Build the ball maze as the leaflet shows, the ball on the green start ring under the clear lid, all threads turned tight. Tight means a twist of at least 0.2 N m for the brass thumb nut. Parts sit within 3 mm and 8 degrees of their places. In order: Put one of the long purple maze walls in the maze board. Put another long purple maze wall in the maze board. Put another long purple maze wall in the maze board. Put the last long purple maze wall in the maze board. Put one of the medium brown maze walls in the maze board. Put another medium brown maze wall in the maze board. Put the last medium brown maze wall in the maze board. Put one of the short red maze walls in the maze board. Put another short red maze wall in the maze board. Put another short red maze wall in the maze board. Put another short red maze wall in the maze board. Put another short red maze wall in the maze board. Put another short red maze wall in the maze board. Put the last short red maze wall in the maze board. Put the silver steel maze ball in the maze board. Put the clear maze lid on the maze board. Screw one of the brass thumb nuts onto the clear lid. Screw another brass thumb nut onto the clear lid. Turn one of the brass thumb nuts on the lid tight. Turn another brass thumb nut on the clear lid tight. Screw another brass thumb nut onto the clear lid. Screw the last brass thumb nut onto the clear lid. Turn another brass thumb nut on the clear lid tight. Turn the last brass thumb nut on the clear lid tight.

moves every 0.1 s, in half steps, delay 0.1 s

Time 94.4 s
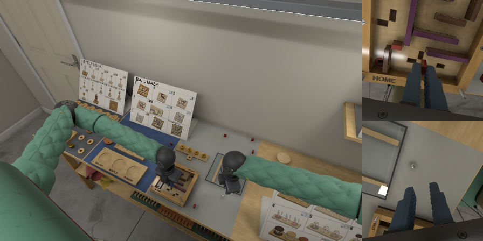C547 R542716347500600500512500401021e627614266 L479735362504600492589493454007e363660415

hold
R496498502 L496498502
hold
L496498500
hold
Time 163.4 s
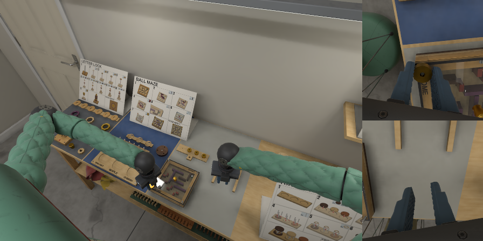C547 R537719363500600499599500485025e619613286 L455738363500600500573500569024e341660408

R464516612502468500500e447514603
R464518612502468500503e443524600 Le506500502
R466516612502468500500e441526594
R466516612502470500500
R469522600502472500500
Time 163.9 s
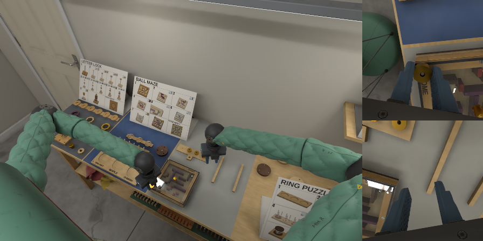C547 R527724395500600499599500516034e605617310 L455738363500600500573500569024e341660409

R474522584502476500500
R484524553502484500500
R494522524502492500503
R502514504
hold
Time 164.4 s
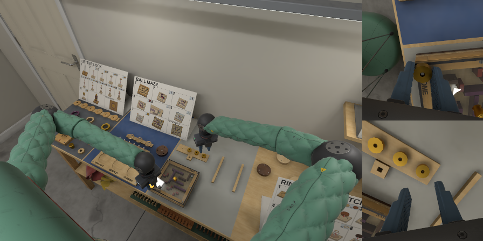C547 R523730408500600500596500528037e598623320 L455738363500600500573500569024e341660409

hold
hold
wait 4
R502496496
hold
hold
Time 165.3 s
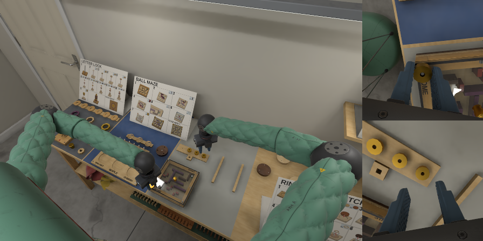C547 R524730408500600500596500528037e598623320 L455738363500600500573500569024e341660409

hold
R502520498500498500500
R502542498500496500500
R500556502e483540521
R497554508
R498546506
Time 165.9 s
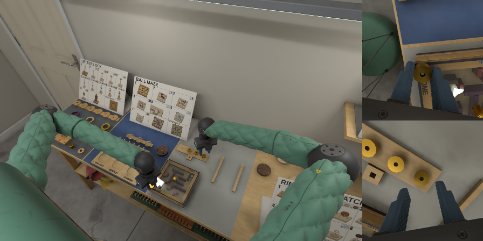C547 R523740409500600500595500530037e596628322 L455738363500600500573500569024e341660409

R502532500
R500516496
R500506496
hold
hold
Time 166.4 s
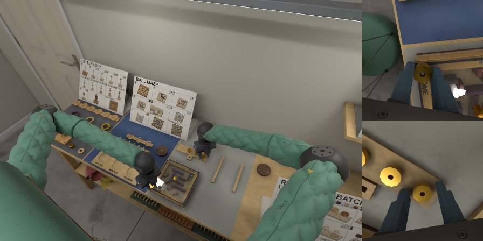C547 R523746410500600500595500530037e595632323 L455738363500600500573500569024e341660409

R500498498500500500463
hold
hold
hold
hold
hold
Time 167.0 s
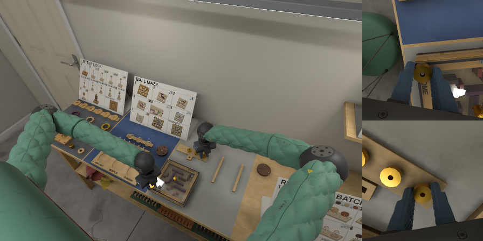C547 R523746410500600500595500530024e595632323 L455738363500600500573500569024e341660409

R502494498
R502482496
R500464496
R501436492
R499414484500496500500e511458487
R491414461500486500500e515452481
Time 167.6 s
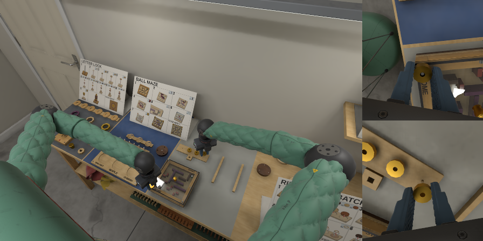C547 R523735408500600500595500531024e598625321 L455738363500600500573500569024e341660409

R476426434500476500500e518458477
R466454411500468500500e518472477
R463478401498462500500
R464492407498464500500
R469500422498470502500
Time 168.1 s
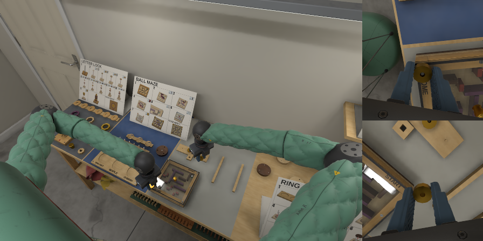C547 R515724388500600500583499555024e603616313 L455738363500600500573500569024e341660409

R478508446500478502500
R488512471500488500500
R497510488
hold
R500498496
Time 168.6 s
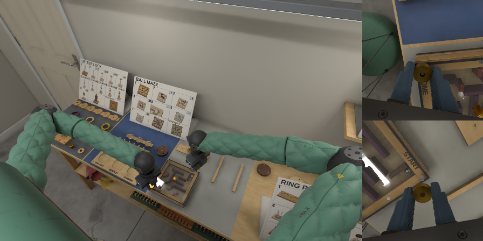C547 R512726381500600500577500564024e604618312 L455738363500600500573500569024e341660409

hold
R500500496
R500518498e493514510
R500534498e491526513
R500536498e491530513
R502526498e495524508
R502518498e495518508
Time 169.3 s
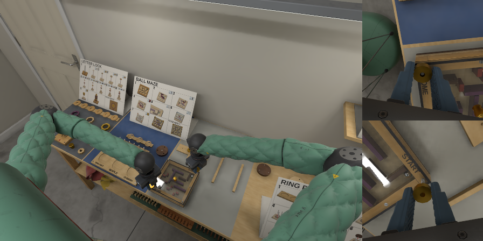C547 R512733381500600500577500564024e603621314 L455738363500600500573500569024e341660409

R500510498
R500508498
R500514496
R500510496
R500508498
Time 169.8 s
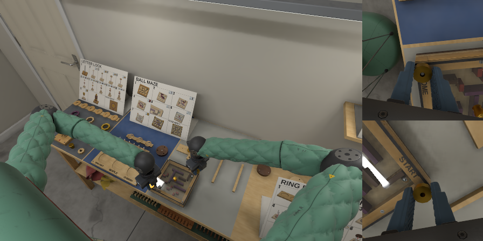C547 R512737381500600500577500564024e603624315 L455738363500600500573500569024e341660409

R500504498
R500502496
R500502496
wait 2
R500502496500546500500 L500502498500546500500e508486507
R500502496500590500500 L500502498500590500500
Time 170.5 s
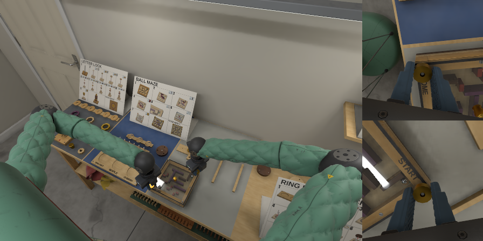C547 R512738381500600500579500562024e603624315 L455738363500600500574500567024e341659409

R500502496500612500500e504526496 L500502498500612500500e515468513
R500502496500616500500 L500502498500616500500
R500502496500616500500 L500502498500616500500e517466513
R500502496500614500500 L500502498500614500500
R500502496500614500500e502526498 L500502498500614500500e519468511
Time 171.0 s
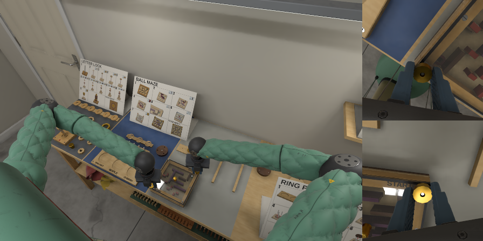C547 R512738381500600500592500460024e604630313 L455738363500600500594500466024e345650412

R500502496500616500500 L500502498500616500500
R500502496500614500500 L500502498500616500500e519462513
R500502496500614500500 L500502498500614500500
R500502496500614500500e502528496 L498502498502614500500e521462511
R500502496500616500500 L498502498502616498500
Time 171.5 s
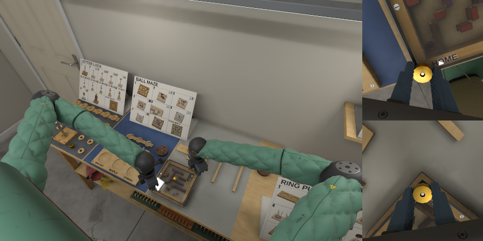C547 R512738381500600500524500403024e606635311 L456738363500600500530500405024e349641415

R500502496500616500500 L498502498500616500500e525462510
R500502496500616500500e500530496 L498502498500616502500
R500502496500614500500 L498502500502614500500
R500502496500614500500 L498502500502614500500
R500502496500616500500e500534494 L498502500502616500500e534456508
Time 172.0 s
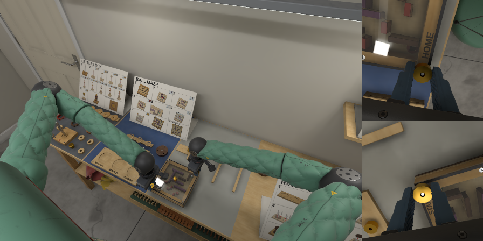C547 R512738381500600500423500436024e607641308 L456738363501600499427500431024e354631417

R500502496500616500500 L500502500502616500500
R500502496500616500500 L500502500502614500500
R500502496500614500500e498532494 L500500500502614500500e538456505
R500500496500614500500 L500500500502616500500
R500500496500616500500 L500500500502616500500
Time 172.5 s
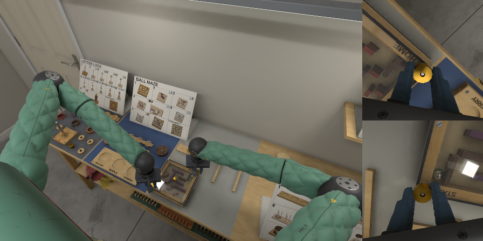C547 R512738381500600500405500531024e608648306 L455738363500600499404500526024e363619418

R500500496500616500500e498534494 L500500500502614500500e548452503
R500500496500612500500 L500500500502612500500
R500500496500612500500 L500500500502614498500e550446499
R500500496500616500500e496534494 L500500500502616498500
R500500496500616500500 L500500500502616500500
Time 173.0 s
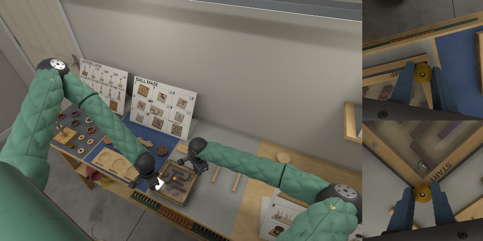C547 R512738381500600500467500594024e608655304 L455738363500600499462501592024e374605418

R500500496500606500511 L500500500502608500511
R500500496500568500500 L500500500502570500500
R500500496500528500500
hold
R500498498500492500500 L498498496500494500500
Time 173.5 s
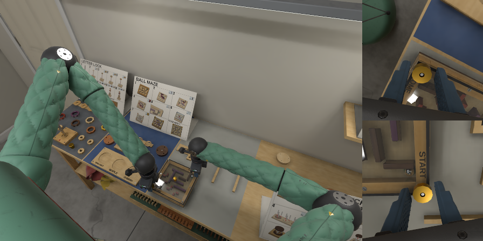C547 R512738381500600500528500596035e608660302 L455738363500600500522500597035e382598418

R500498498500454500500e497484510 L500498496500454500500
R500498498500412500500 L500498496500412500500
R498496498500388500500 L498498498500388500500
R498496498500382500500e497474514 L498500498500382500500
R498498498500382500500 L498500498500382500500
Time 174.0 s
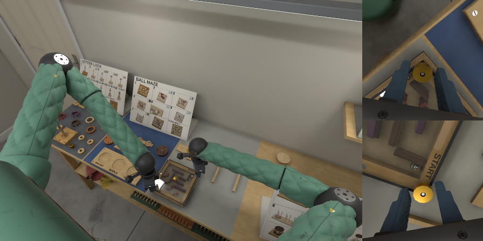C547 R512738381500600500457500590035e608654304 L455738363500600500452500588035e371609419

R500498498500382500500e495470516 L500498496500382500500e460556499
R500498498500386502500 L500498496502386500500
R502496498500382500500 L500498496502382500500
R500498496500384500500e495476514 L500498498500384500500e468550496
R500496498500382500500 L500498498500382500500
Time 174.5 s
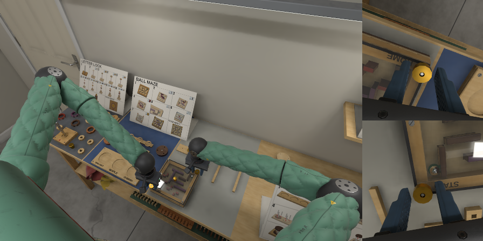C547 R512738381500600500402500518035e607646307 L455738363500600500401500512035e360623418

R500496498500384500500 L502498498500384500500
R502498498500384500500e493478514 L500500496500386500500e474546492
R502498496500386502500 L500498496500386500500
R500498496500382502500 L502498496502382500500e480542495
R500498496500384500500 L500498498500384500500
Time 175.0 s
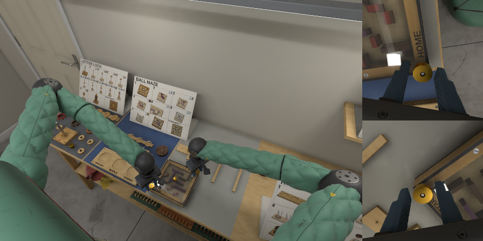C547 R512738381500600500443500418035e607640309 L455738363500600500447500415035e353634416

R500496498500382500500e491476515 L500498498500382500500e483540491
R500498498500386500500 L500500498500386500500
R500496498500386500500 L502498496500386500500e486536493
R500498496500384500500 L502498496500384500500
R502496498500384500500e491478513 L500498496500384500500
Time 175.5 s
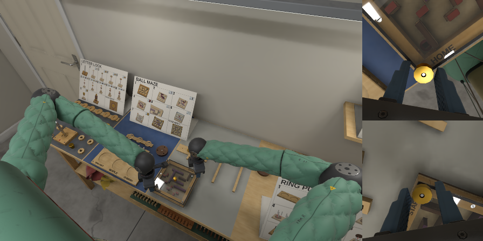C547 R512738381500600500533500405035e605634311 L455738363500600500538500407035e348644414

R502498498500382500500 L500498498500384500500e483538489
R500496498500382500500 L500498498500382500500
R500496498500384500500 L502496498500382500500e491532489
R500500496500390500500 L500500496500388500500
R500498498500404500500 L500498496502404500500e492524493
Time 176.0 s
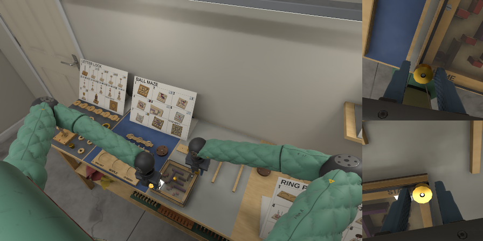C547 R512738381500600500598500480035e604627313 L455738363500600500599500486035e343654411

R500498496500426500465 L500498496502428500465
R500498498500460500500 L502498498500460500500
R500498496500486500500 L500500498
R500498498
hold
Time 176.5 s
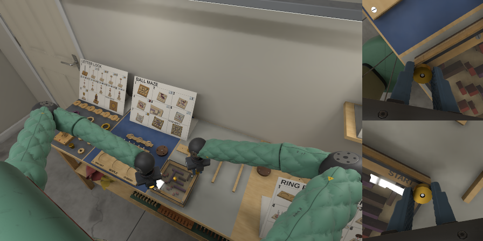C547 R512738381500600500597500524024e603626314 L455738363500600500596500529024e342656410

hold
R500498496500500500500
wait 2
R500498496500544500500 L500500498500546500500
R500498496500590500500e502522498 L500500498500590500500e513474511
R500498496500612500500 L500500498500612500500
R500498496500612500500e502524498 L500500498500612500500e517464513
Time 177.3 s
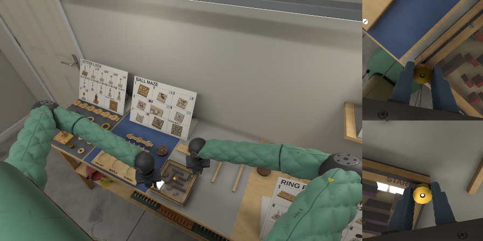C547 R512738381500600500597500475024e604629313 L455738363500600500598500481024e344652411

R500498496500614500500 L500500498502616500500
R500498496500612500500 L498500498502614500500e519466511
R500498496500612500500 L498500498500616500500
R500498496500614500500e502526494 L498500498500616500500e523462512
R500498496500612500500 L498500498502614500500
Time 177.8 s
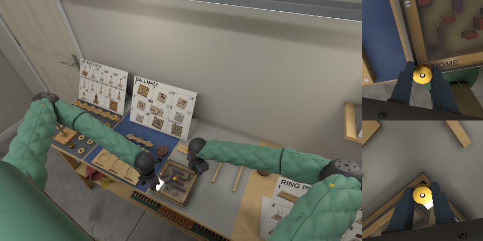C547 R512738381500600500540500408024e605634311 L456738363501600500545499411024e348643414

R502498496500614500500 L498500498502616500500e525460512
R502498496500612500500 L498500498502614502500
R502498496500612500500e502528494 L498500500502614502500e527458512
R500498496500612500500 L498500500502614500500
R500498496500612500500 L498498500502614500500e531456510
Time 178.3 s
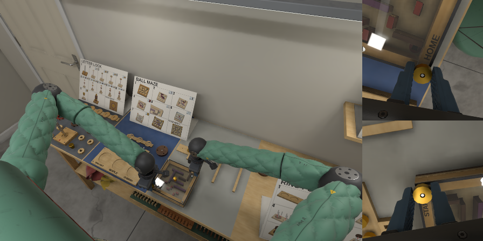C547 R512738381500600500444500417024e607640309 L456738363501600499448500414024e353633416

R500498496500616500500e500532494 L498498500502616500500
R502498496500612500500 L498498500502614500500
R500498496500614500500e500528494 L498498500502616500500
R500498496500614500500 L500498500502616500500
R500498496500612500500 L500498500502614500500e542448507
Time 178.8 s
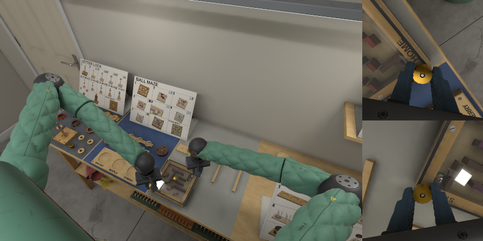C547 R512739381500600500401500513024e607647307 L455739363500600499400500508024e361622418

R500498496500614500500 L500498500502616500500
R500496496500616500500e498532494 L500498500502618498500
R500496496500614500500 L500498500502616498500
R500496496500612500500 L500498500502616500500
R500496496500612500500e496532494 L500498500502614500500e560442498
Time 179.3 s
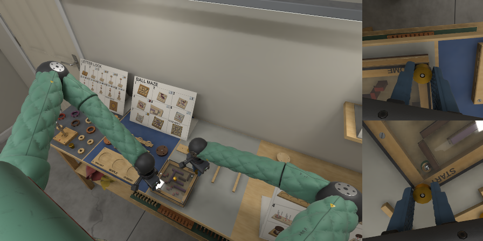C547 R512739381500600500458500591024e608655304 L455739363500600500454500589024e371609419

R500496496500614500500 L502498500500616500500
R500496496500608500511 L502498500500610500511
R500496496500570500500 L502498500502570500500
L500498498502528500500
L498498498
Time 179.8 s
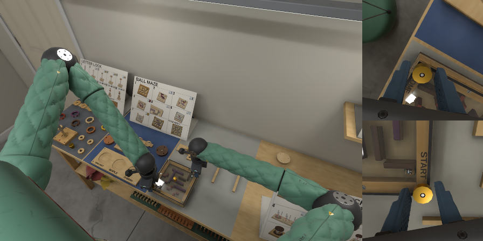C547 R512738380500600500528500596035e608660302 L456739363500600500524500597035e382598418

R498498498500492500500e498496506 L498498498500494500500
R498498498500454500500e497486510 L500498498500454500500
R500498498500412500500 L500498498500410500500
R500496500500388500500e497470516 L498498498500388500500
R500496500500384500500 L498498498500386500500
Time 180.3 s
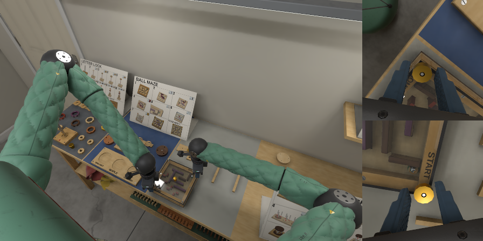C547 R512739380500600500486500599035e608656303 L456739363499600500482500598035e374606419

R500496498500384500500 L498498496500384500500
R500498496500382500500e495476514 L500498496502382500500
R500498498500384500500 L500498496502384500500
R500498498500384500500e495472516 L500498498500384500500e466550498
R500498498500382502500 L500500498500382500500
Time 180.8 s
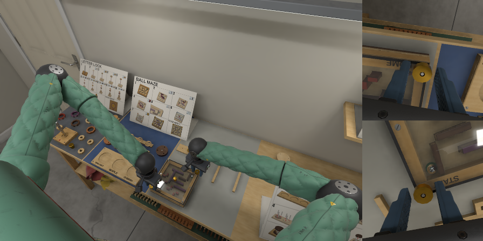C547 R512739381500600500404500529035e608648306 L455739363500600500403500525035e362620418

R500496498500382500500 L500498498502382500500
R500498496500382500500e493478514 L500498496502382500500e472548492
R500496496500384500500 L502498496500384500500
R502496498500382502500 L502498496500384500500
R500498498500384502500e493480512 L500498498500384500500e476544492
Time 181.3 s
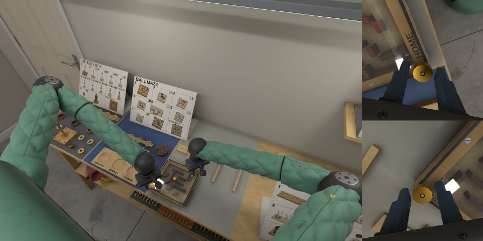C547 R512738381500600500421500439035e607641309 L455739363500600500423500436035e354633417

R502496498500384500500 L500498498500382500500
R500496496500386500500 L500498496500386500500e482536493
R500498496500384500500e491482513 L500500496500384500500
R500498498500382500500 L502498496502384500500
R500498498500382500500 L502498498502382500500
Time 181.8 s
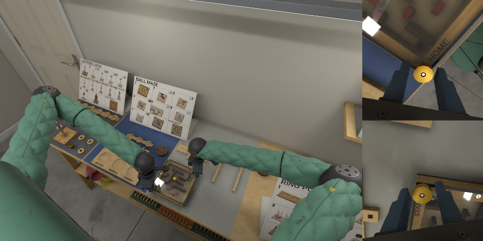C547 R512739381500600500513500401035e605634311 L455739363500600500517500401035e349642414

R500498498500384500500e491482511 L500498498500384500500e483540489
R502496496500386502500 L500498498500384500500
R500496498500384502500 L500498496500384500500e487532491
R502498496500384500500 L500498496500384500500
R500496498500388500500e489484515 L502496498500388500500e489534489
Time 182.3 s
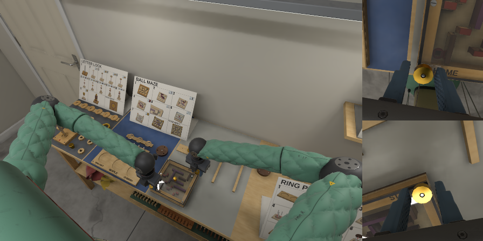C547 R512739381500600500592500460035e604629313 L455739363500600500593500464035e344652411

R500498498500402500500 L500498496500404500500
R500498498500428500465 L500498498502428500465e492518495
R500498496500462500500 L500498498502460500500
R500498498500486500500 L502500496
L500500496500498500500
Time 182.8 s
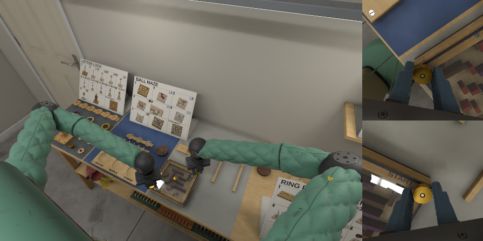C547 R512738381500600500597500524024e603626314 L455739363500600500596500528024e342657410

hold
hold
hold
hold
R500498496500544500500 L500500496500546500500
R500498496500590500500e502520498 L500500496500590500500e513474511
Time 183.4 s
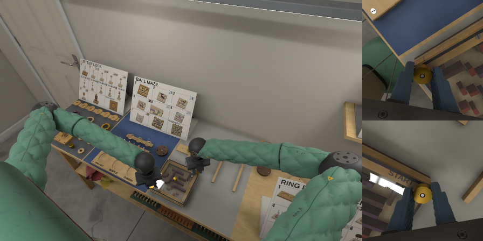C547 R512738381500600500599500514024e603627314 L455739363500600500598500518024e343656410

R500498496500612500500 L500500496500612500500
R500498496500612500500 L500500496500612500500e517464513
R500498496500612500500 L498500496500614500500
R500498496500610500500e500528498 L498500496500614500500
R500498496500610500500 L498500496500612500500e521464511
